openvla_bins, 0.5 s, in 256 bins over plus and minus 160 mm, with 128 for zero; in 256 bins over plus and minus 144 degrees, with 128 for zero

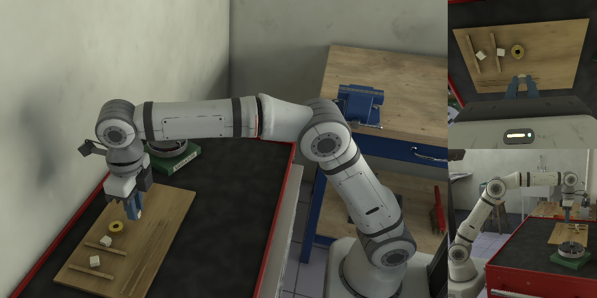R -189 131 842, 0 79 62, 27 -59 76, 17. Base. Camera 708, 0 -78 -62

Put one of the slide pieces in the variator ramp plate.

151 60 184 128 135 134 24 128 128 128
